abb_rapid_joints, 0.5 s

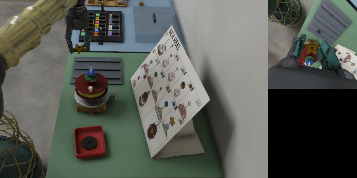R joints 127 14 88 105 -54 -88 -33, 513 167 200, 0 0 -100, 84 54 0, 49. Torso joints 416. Camera 926 -758 881, -15 73 -67, 97 25 6
MoveAbsJ [126.9,14.1,87.8,105.4,-53.8,-87.7,-32.8], vmax, fine, tool0;
g_MoveTo 49.4;
Set_torso [416.5];

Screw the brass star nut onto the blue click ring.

MoveAbsJ [118.5,18.7,97.6,102.5,-59.3,-99.5,-90.8], vmax, fine, tool0;
g_MoveTo 39.7;
Set_torso [415.6];
